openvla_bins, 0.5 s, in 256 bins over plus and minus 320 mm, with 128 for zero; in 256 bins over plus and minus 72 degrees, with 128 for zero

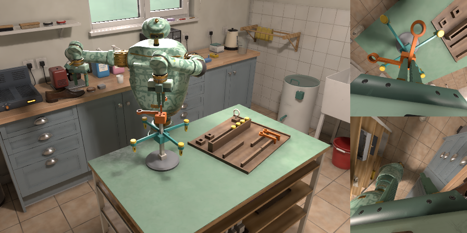R -559 -197 1738, 1 88 48, -98 -9 20, 60. L -65 -57 1372, 1 89 46, 99 6 -14, 7. Base. Camera 904, -1 -88 -47

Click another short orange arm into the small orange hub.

128 128 128 128 128 128 139 128 132 130 128 128 128 0 128 128 128
